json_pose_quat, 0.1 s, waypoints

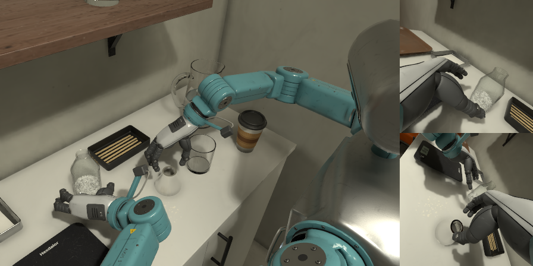R 481 54 91, 0 0 -100, 52 86 0, 53, tips 15 13 125, 21 81 126, 4 80 125. L 560 246 79, 73 -45 -51, -52 -86 1, 90, tips 15 6 124, 21 -99 126, 4 -100 125. Camera 105 513 681, 43 -65 -63, -77 -62 13
{"right": {"position": [0.481, 0.054, 0.091], "rotation": [0.001, -0.268, -0.964, -0.001], "gripper": 0.053, "thumb": [0.015, 0.013, 0.125], "index": [0.021, 0.081, 0.126], "middle": [0.004, 0.080, 0.125]}, "left": {"position": [0.560, 0.246, 0.079], "rotation": [0.135, 0.838, -0.232, 0.476], "gripper": 0.090, "thumb": [0.015, 0.006, 0.124], "index": [0.021, -0.099, 0.126], "middle": [0.004, -0.100, 0.125]}}

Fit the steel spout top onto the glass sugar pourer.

{"right": {"position": [0.481, 0.054, 0.068], "rotation": [0.003, -0.269, -0.963, 0.000], "gripper": 0.045, "thumb": [0.015, 0.016, 0.125], "index": [0.021, 0.076, 0.126], "middle": [0.004, 0.075, 0.125]}, "left": {"position": [0.586, 0.227, 0.059], "gripper": 0.081, "thumb": [0.015, 0.002, 0.124], "index": [0.021, -0.095, 0.126], "middle": [0.004, -0.095, 0.125]}}
